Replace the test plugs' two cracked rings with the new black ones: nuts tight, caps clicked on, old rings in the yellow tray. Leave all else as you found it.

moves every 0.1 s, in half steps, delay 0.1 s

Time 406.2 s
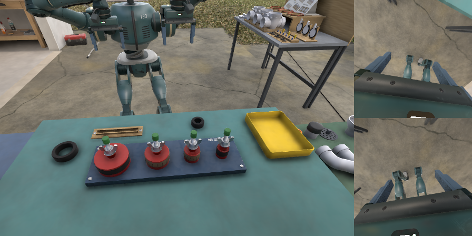C541 R427576459500600500403500476110e354534473 L506566450500600500403500477110e537523517

hold
B502501500
B508502499
B517504497
B526507495
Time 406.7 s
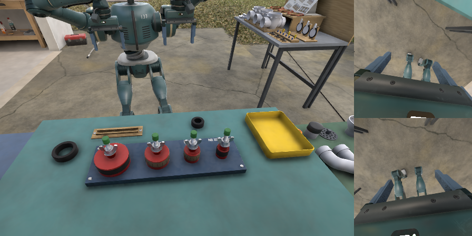C541 R428576457500600500403500476110e355534472 L506565448500600500403500477110e538523516

B534509494
B541510494
B548512493
B553513491
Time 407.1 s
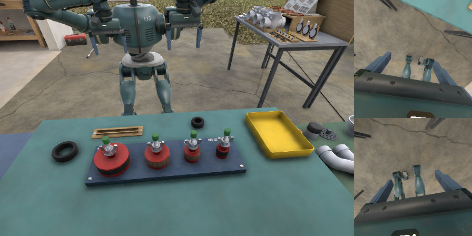C541 R434576442500600500402500478110e360534460 L512566432500600500402500479110e544523501

B558515490
B561516490
B564516490
B567516489
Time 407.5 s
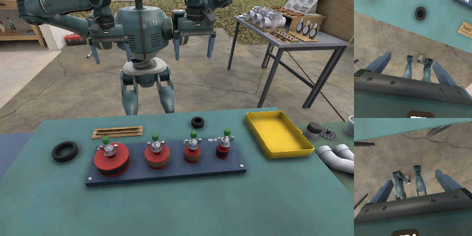C541 R443576419500600500402500481110e369534440 L520566406500600500402500482110e554523475

B568517489
B566517490
B564516490
B561515490
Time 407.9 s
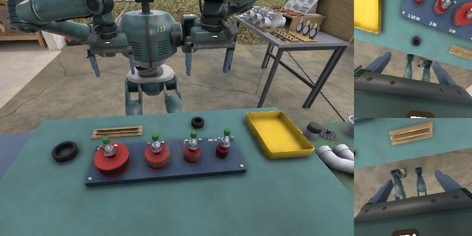C541 R452576391500600500401500484110e379534415 L529566376500600500401500485110e565523444

B558514490
B554514491
B548512492
B541510493
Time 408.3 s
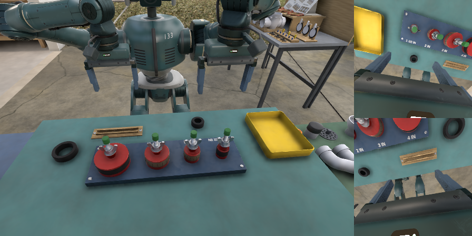C541 R459577368500600500401500487110e387534393 L535566350500600500401500488110e573523417

B533509495
B525507496
B518505497
B509502498
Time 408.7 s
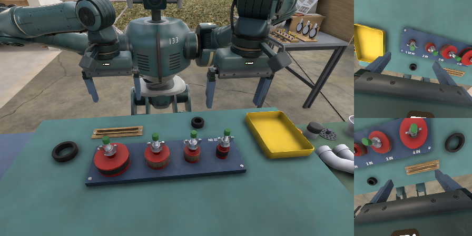C541 R462577355500600500401500489110e391534379 L539566336500600500401500489110e578523400

hold
hold
hold
hold
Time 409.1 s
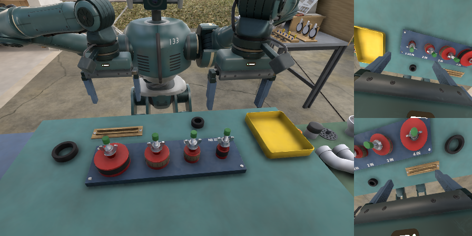C541 R462576354500600500401500489110e392534378 L539566335500600500401500490110e578523398

hold
hold
R468500500 L482514499500500500460
R432500497 L460528497500500500460
R408500497500502500500 L440538496500500500460
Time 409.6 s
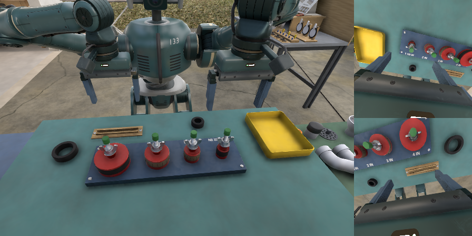C541 R460576354500600500401500489110e390534379 L538567335500600500401500490105e578523397

R400500497e428524547 L434544495500500500460
R414500498 L434548495500500500460
R436500499 L436546495500500500460
R466500500 L448536494500500500467
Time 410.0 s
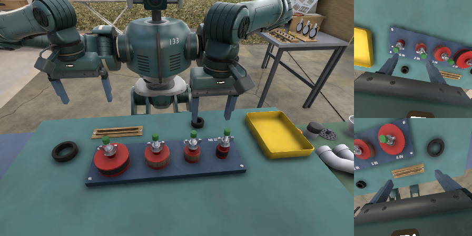C541 R440576353500600500401500490110e375540387 L524576334500600500401500490069e572526392

L464524497e477502488
L482512499e488498497
hold
hold
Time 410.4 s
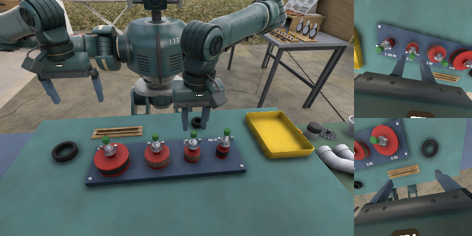C541 R436576353500600500401500490110e373541389 L515582333501600500401501490036e566527388

hold
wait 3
L502518502500502500495
L502536504
L502538504
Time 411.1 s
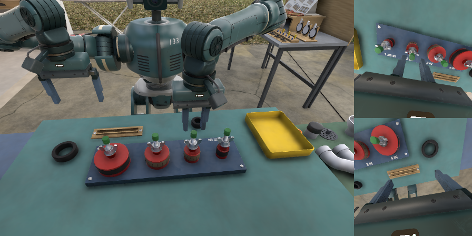C541 R436576353500600500401500490110e373541389 L516583333500600500400500490031e567527388

L502530502
L502518502
hold
hold
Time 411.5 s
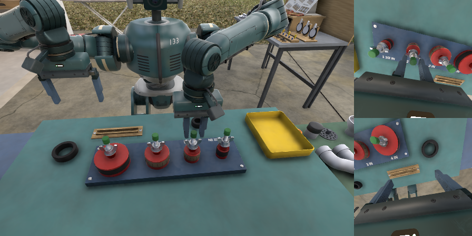C541 R436576353500600500401500490110e373541389 L516590334500600500400500491031e569529387

L500500500500500502469
hold
hold
hold
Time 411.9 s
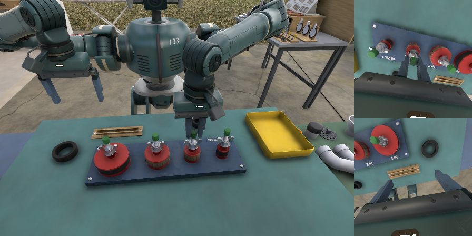C541 R436576353500600500401500490110e373541389 L516590334499600500400499491017e569530387

L500496500
L500474500
R500500500 L500452506
L490454531e501470520
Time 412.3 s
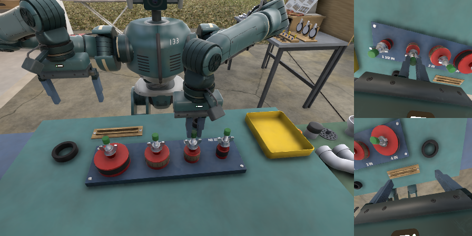C541 R436576353500600500401500490110e373541389 L516588334499600500400499490016e569529388

L480474559
L474490580
L472506588
L472526588e513484521
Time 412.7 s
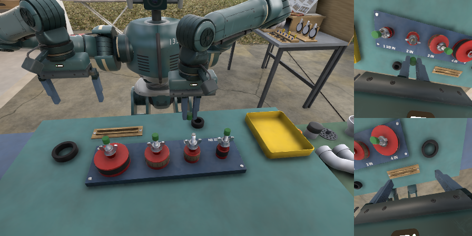C541 R436576353500600500401500490110e373541389 L512581345500600499400500491016e571523393

L474546578e505490512
L482570557e502504498
L487588535e497518484
L493598518e494528473
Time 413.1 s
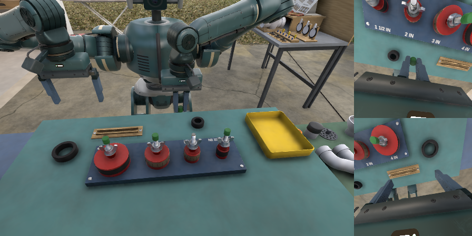C541 R436576353500600500401500490110e373541389 L507591362500600499400500490016e573521396

L498596506e490532469
L500584500500500500500e490530473
L500568500e490526477
L500544500e493516485
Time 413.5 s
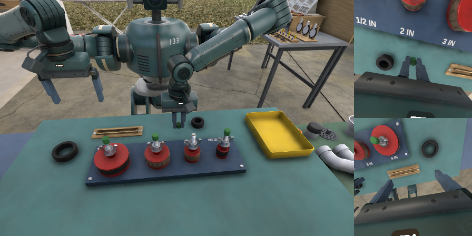C541 R436576353500600500401500490110e373541389 L506612364500600500400500490016e571528389

L500524500
L500510500
L500504500
hold
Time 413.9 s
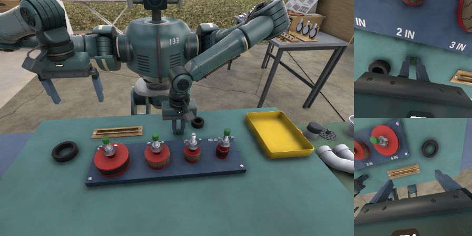C541 R436576353500600500401500490110e373541389 L506618364500600500400500490016e570530387

hold
L500502500
L500500500500500500515
hold
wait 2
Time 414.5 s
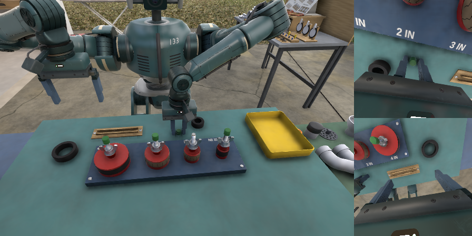C541 R436576353500600500401500490110e373541389 L506618364500600500400500490031e570530387

L500494500
L500470500
L500440498
L503414492
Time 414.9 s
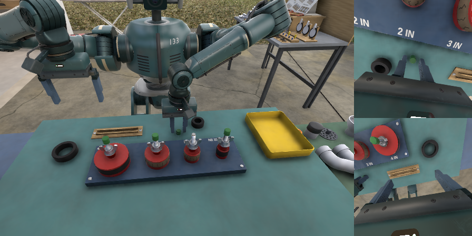C541 R436576353500600500401500490110e373541389 L506614364500600500400500490031e570529388

L505406484500500500532e510470529
L513414463e505476520
L520428441e500492506
L526456420e495508490
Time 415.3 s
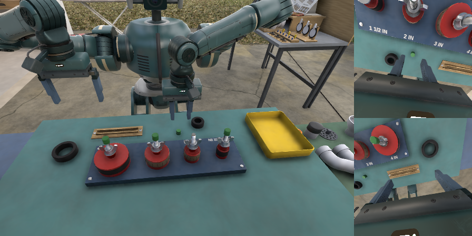C541 R436576353500600500401500490110e373541389 L508594358500600499400499490047e573523394

L531484408e488520477
L531508406e482528471
L528524416e480532468
L518540447
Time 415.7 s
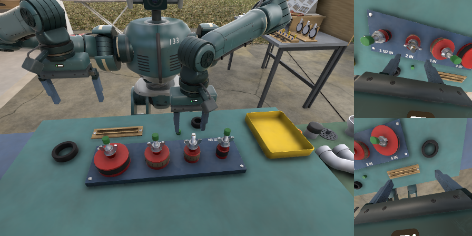C541 R436577353500600500401500490110e373541389 L514592339499600500400499490063e571527390

L507546480
L500532496
hold
L500502500
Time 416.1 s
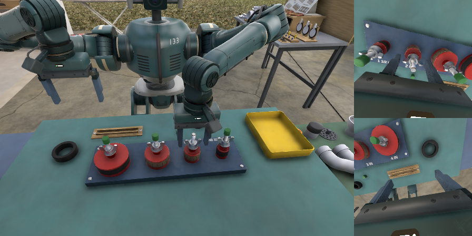C541 R436576353500600500401500490110e373541389 L516599334500600500400500490063e569532386

hold
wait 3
L500500500500502500500
L500500500500504500460
L500500500500504500460
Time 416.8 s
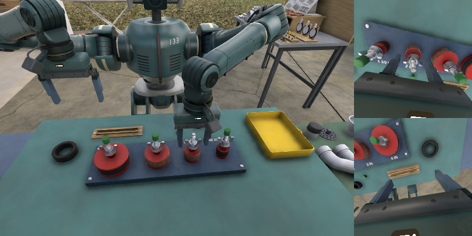C541 R436576353500600500401500490110e373541389 L516599334500600500400500491063e569532386

L500500500500502500460
L500500500500500500460
L502500500500500500490
L502500500500500500490
L502500500500496498490
L502500500500474500500
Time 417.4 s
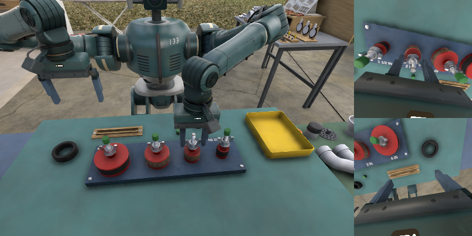C541 R436576353500600500401500490110e373541389 L516599334500600500400499493048e570532386

L502500500502448500500
L502500500502432500500e488484505
L502500500500424498500
L502500500500422498500
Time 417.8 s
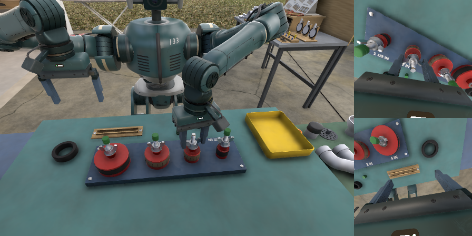C541 R436577353500600500401500490110e373541389 L516599334499600500407499462048e568531386

L502500500500428500500
L502500500500454498500
L502500500500484498510
L502500500500498500508
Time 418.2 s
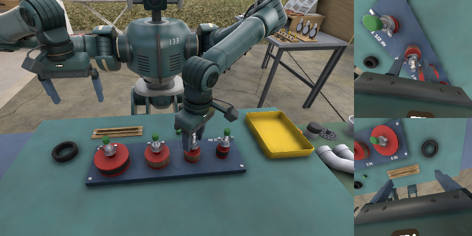C541 R436576353500600500401500490110e373541389 L516599334500600500436500423048e567528387

hold
L498500500
L496500502
L487498509
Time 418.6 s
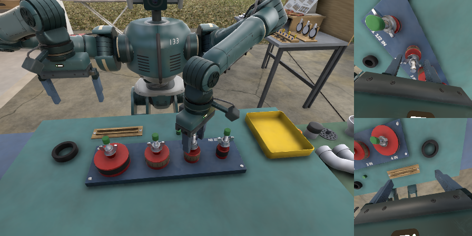C541 R436576353500600500401500490110e373541389 L516599334499600500436500423056e567528388

L479498517
L472496522
L474496520e486484505
L485498513
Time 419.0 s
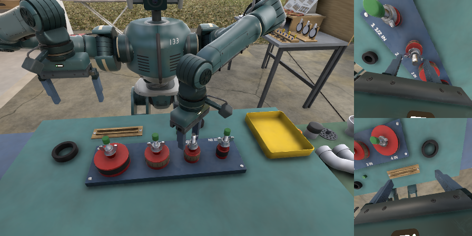C541 R436576353500600500401500490110e373541389 L512598337500600500436500423056e565527388

hold
hold
L500500500500500500460
L500500500500500500460
L500500500500500500460
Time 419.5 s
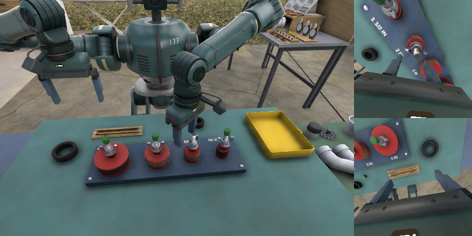C541 R436576353500600500401500490110e373541389 L510598339500600500436500423056e564525388

hold
L500500500500500500460
L500500500500500500460
L500500500500500500465
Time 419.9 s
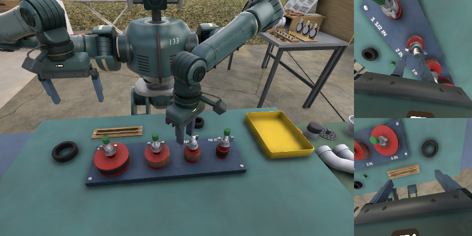C541 R436576353500600500401500490110e373541389 L510598339500600500436500423030e564525388

hold
hold
hold
L498500496
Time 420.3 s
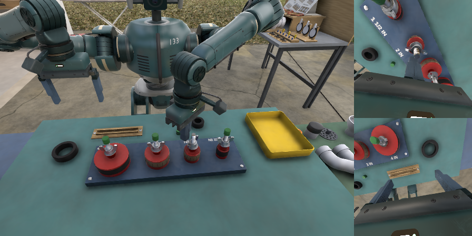C541 R436576353500600500401500490110e373541389 L510598339500600500436500423000e564525388

L493498479
L489498463
L499500456
L511500457
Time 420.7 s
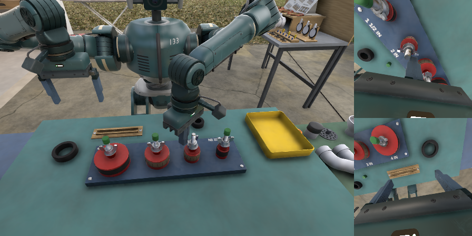C541 R436576353500600500401500490110e373541389 L509598333500600500436500423000e561527386

L512500475
L505500490
hold
hold
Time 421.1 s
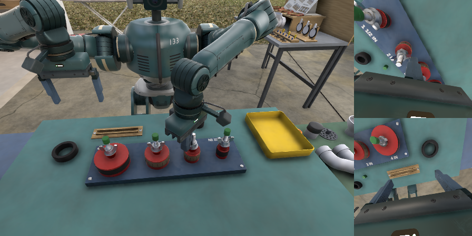C541 R436576353500600500401500490110e373541389 L510598329500600500436500423000e560530384

hold
L529500490500504500500
L557500486500506500500
L564500507500508500500
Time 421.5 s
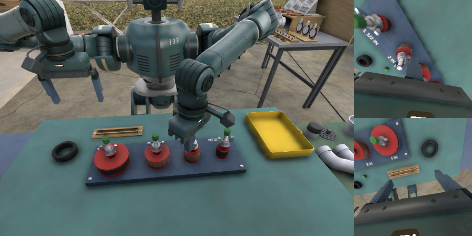C541 R435576353500600500401500490110e373541389 L514598327499600500435500424000e561530384

L552498536500510498500e550484530
L526496556500510498500e540474535
L495498564500508500500
L462498549500508500500
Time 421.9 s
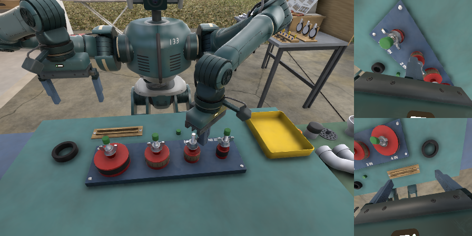C541 R436576353500600500401500490110e373541389 L523597335500600500430500429000e571528390

L442498528502510500500
L438498495502510500500
L448498464500508500500
L472500446500510500500
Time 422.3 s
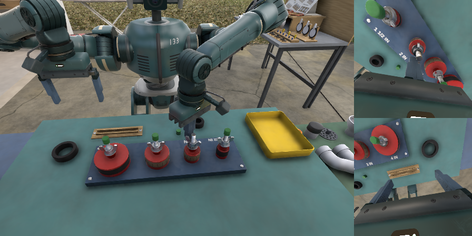C541 R436576353500600500401500490110e373541389 L512597338500600500425500433000e567526389

L503500438500510500500
L536500450500508502500
L556498470500508502500e524506504
L562498502498508500500
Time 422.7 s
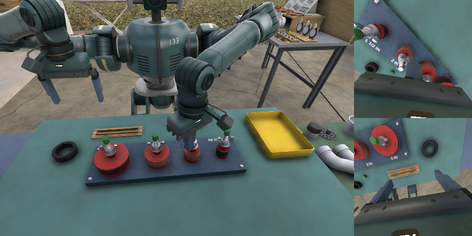C541 R435576353500600500401500490110e373541389 L514597328499600501421500439000e562531384

L554498534498510498500
L528498554500510498500
L498498562500508500500
L464498550500508500500
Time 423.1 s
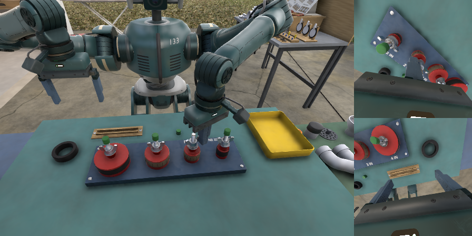C541 R436576353500600500401500490110e373541389 L523596335500600500417500444000e572529389

L444498530502510500500
L438498497502510500500
L446500468500508500500e446506472
L470500448500510500500e452514472
